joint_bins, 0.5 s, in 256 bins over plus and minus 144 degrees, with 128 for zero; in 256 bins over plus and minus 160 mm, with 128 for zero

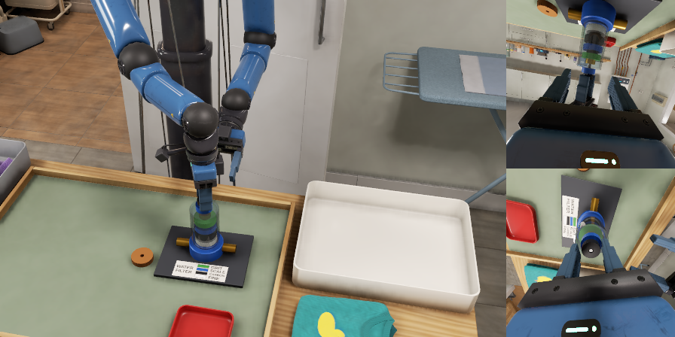R joints -32 45 55 0 -100 -69, 589 106 199, 0 0 -100, -98 -20 0, 41. L joints -12 -25 117 1 -21 -1, 478 130 186, 92 -20 -34, 21 98 -1, 70. Torso joints 832. Base. Camera 1611 207 1134, -77 1 -64, 0 100 1

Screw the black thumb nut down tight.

128 128 128 128 128 75 111 128 128 128 128 128 128 190 128 128 128 128
